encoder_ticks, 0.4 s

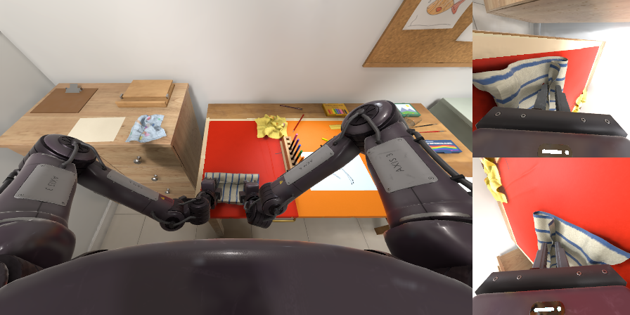R joints 84 15 -142 116 -15 -75 66, 408 -43 773, 76 14 -63, -64 0 -77, 15. L joints 73 34 -143 117 42 -66 2, 421 89 773, 76 -14 -64, 64 1 77, 15. Torso joints 711. Base. Head 0 56. Camera 125 1 1410, 56 0 -83, 0 -100 0
3007,2220,436,3371,1874,1194,2794,15,2877,2435,424,3376,2520,1293,2071,15,711,0,0,2048,2048,2685

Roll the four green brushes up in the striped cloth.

3008,2225,443,3371,1869,1197,2791,16,2866,2452,447,3378,2502,1300,2062,16,710,0,0,2048,2046,2685
